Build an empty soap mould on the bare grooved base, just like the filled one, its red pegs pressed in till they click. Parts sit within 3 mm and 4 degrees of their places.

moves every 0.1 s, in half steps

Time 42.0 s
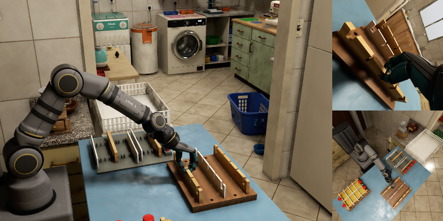C523 R517671520507598480596499529008t513528605i520549605m505549606e427580500

hold
R500500500
hold
Rt501504499i500498500
Rt500501500i500499500m500499500
Rt500499500i500501500m500501500
Rt500499500m500502500
Rt500498500i500502500m500502500
Rt500497500i500503500m500503500
Rt500494500i500506500m500506500
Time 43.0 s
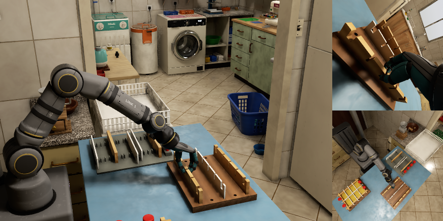C523 R516671521507598480596499529013t513526605i520551606m506552606e427580500

Rt500496500
hold
hold
R500494500
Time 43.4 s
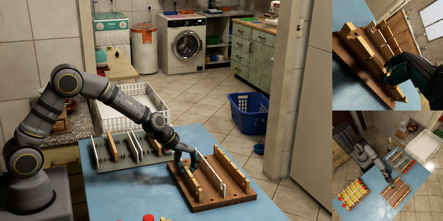C523 R516671520507598480596499529022t513522605i520556606m506557606e427580500

R496466502
R489436510
R467432536499500498500
R442450566496500497500
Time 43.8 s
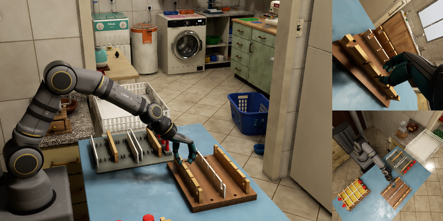C523 R515663522508598480596499529022t513522605i520556606m506557606e423577498

R422476588
R414490595495500498500
R411498594
R410500592495500498500
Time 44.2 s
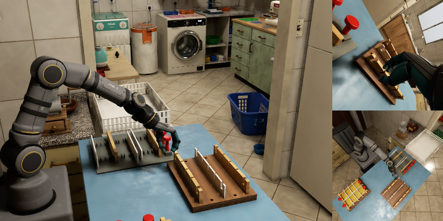C523 R498660540509597477596498529022t513522605i520556606m506557606e414575503

R409500593
R408500591495500498500
R407500589
R406500588495500498500
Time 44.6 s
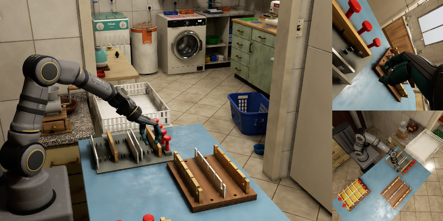C523 R482660555510596475596497529022t513522605i520556606m506557606e408574507

R403500587
R402500585495498498500
R401500583
R400500581495498498500
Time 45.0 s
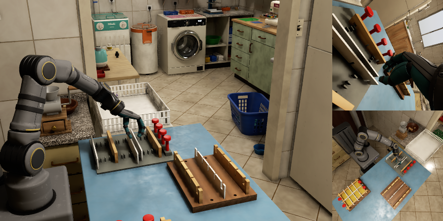C523 R465660569512595472595497530022t513522605i520556606m506557606e404575511

R399500582
R400502580495500498500
R402508576
R407520569496500497500e487530548
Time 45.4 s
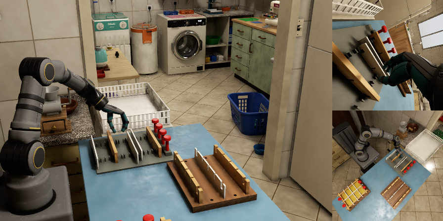C523 R449660581513594470595497530022t513522605i520556606m506557606e400579518

R429536551497500499500
R457548529
R483538511
hold
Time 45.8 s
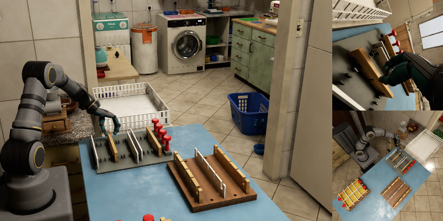C523 R439667588513594468595497530022t513522605i520556606m506557606e399583525

hold
hold
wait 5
R504516498
R504534498500498500500
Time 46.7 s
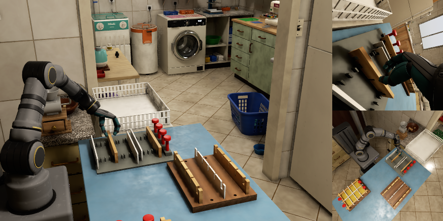C523 R440668588513594469595497530022t513522605i520556606m506557606e399584525

R504542498
R502536499
R501520497500500500500
hold
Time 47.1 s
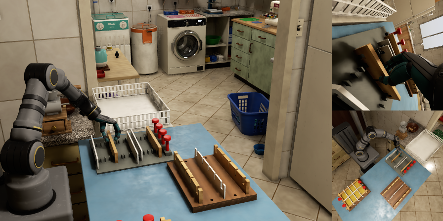C523 R440675588514594468595497531022t513522605i520556606m506557606e399586528

hold
R502500499
hold
Rt500504500i500496500m500496500
Rt500507500i500494500m500494500
Ri500494500m500494500
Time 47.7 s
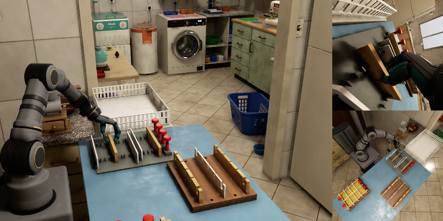C523 R440675588514594468595497531019t513524605i520555606m506555606e399586528

Rt500506500i500493500m500494500
Rt500505500i500493500m500494500
Rt500501499i499498499m500498499
Rt501506497i499497498m500498498
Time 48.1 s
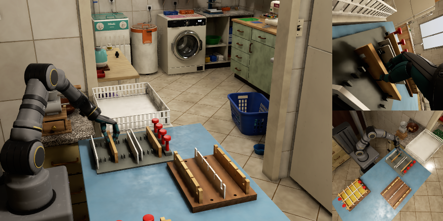C523 R440675588514594468595497531009t513527606i521549606m506549606e399586528

Rt501510497i499497498m500498498
R501496497
R501482497t501508498
R502464499m499497499
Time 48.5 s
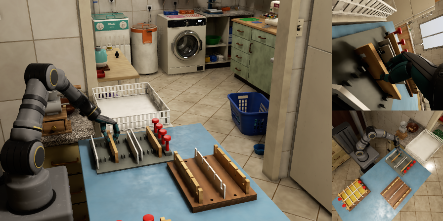C523 R440674588514594468595497531008t513529605i521549606m506550605e399586528

R502434499
R504408498
R522392491500494500500
R545394483500486500500
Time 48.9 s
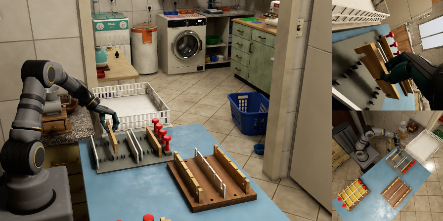C523 R440661588514594469595497532008t513529605i521549606m505550606e399581522

R569420473499474498500
R583450468499462498500
R589478463497456499500
R591490462499452498500
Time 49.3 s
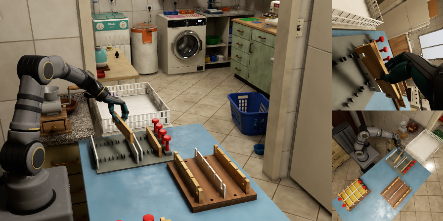C523 R453650584520594471587496549008t513529605i521549606m505550606e401575513

R592496461499452498500
R591498459499452498500
R591498459499452498500
R590500457499452498500
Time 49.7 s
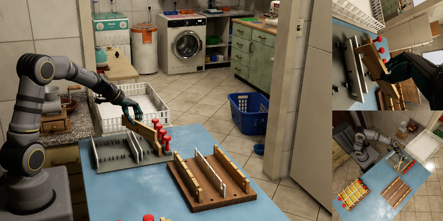C523 R469650578528593477569496572008t513529605i521549606m505550606e404573506

R589498458499452498500
R590500455499452498500
R590500455499450498500
R590500455499450498500
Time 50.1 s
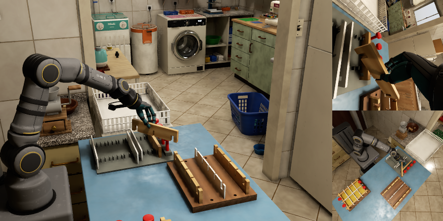C523 R484650571534593486546497589008t513529605i521549606m505550606e412573500

R589500454499450498500
R589498454501452497500
R588496452501452497500
R588494452501450497500
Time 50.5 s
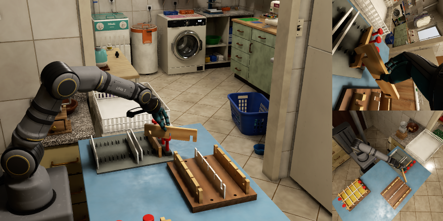C523 R500650564538592495519497598008t513529605i521549606m505550606e427578489

R588496452501450497500
R587498450501450497500
R585506451499452498500
R579514452499454498500
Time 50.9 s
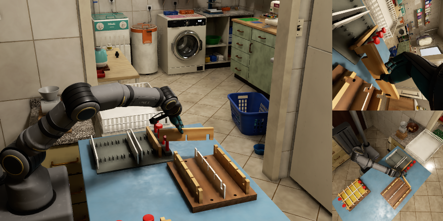C523 R515650557539592507490497599008t513529605i521549606m505550606e443591479

R563530460499462498500
R542538473499472498500
R522532486500484500500
R509516495500492500500t500507498i499496499m500496498
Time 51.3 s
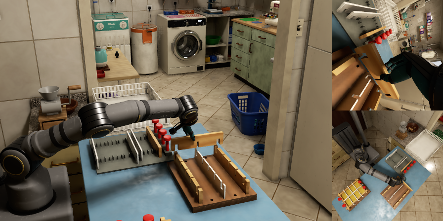C523 R523655552537592514472497596008t513529605i521549606m505550606e451604479

hold
hold
hold
hold
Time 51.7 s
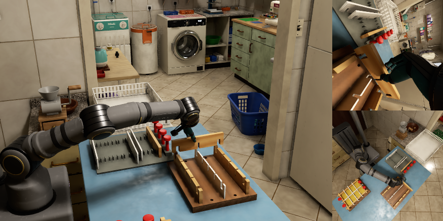C523 R524656552537592515470497595008t512529605i520549606m505550605e451604479

hold
R497498499
hold
hold
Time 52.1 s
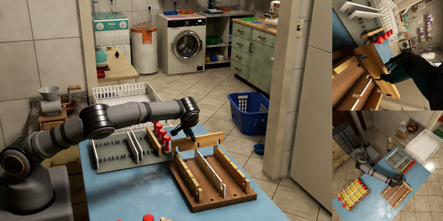C523 R523656552537592514470497595008t512529605i520549606m505550605e451604479

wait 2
R500504500503502501500
R500510500504502503500
R499516498
R499520498
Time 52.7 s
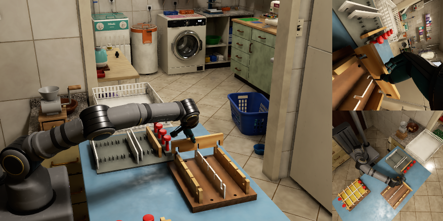C523 R523657552536592515471495596008t512529605i520549606m505550605e451605478

R499524498
R500528500
R500526500
R500522500
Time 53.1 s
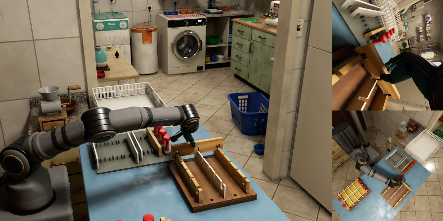C523 R523662552536592516471495596008t512529605i520549606m505550605e452607478

R499514498
hold
hold
hold
R500504500
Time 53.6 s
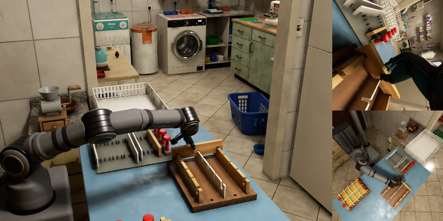C523 R523664552536592516471495596008t512529605i520549606m505550605e452607478

R500508500503500501500
R499514498
R501518497
R501522497
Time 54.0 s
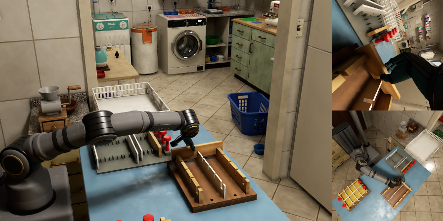C523 R523666552536592517471494596008t512529605i520549606m505550605e453608477

R500524500
R500524500
R500522500
R499514498
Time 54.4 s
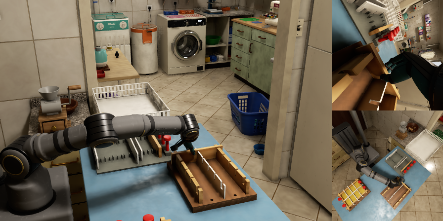C523 R523670552536592517471494596008t512529605i520549606m505550605e454610477

R499506498
R499502498
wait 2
Rt500504499i499498499m500499499
Rt501500500i500499500m500500501
Rt500499500i500501500m500501500
Rt500498500i500502500m500502500
